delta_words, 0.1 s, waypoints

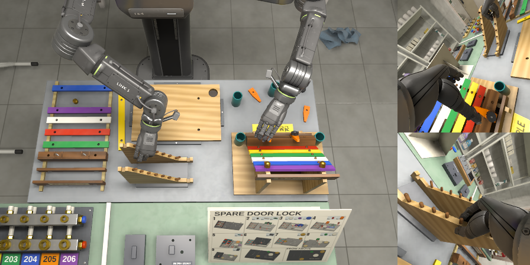R -172 1093 321, -34 94 0, 0 0 -100, 8, tips 13 26 105, 19 46 106, 4 47 106, -10 63 102, -23 64 91. L 223 1036 397, 0 99 -10, 56 9 83, 81, tips 13 10 103, 18 -89 104, 3 -90 105, -11 -90 102, -24 -88 86. Base. Camera 1246, 0 94 34, 100 0 0

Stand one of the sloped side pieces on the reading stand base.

R right 4 up 30 away 4 tipaway 0 close 8t501521492i498489495m500491495r500500500l500500500 L left 1 B500500500
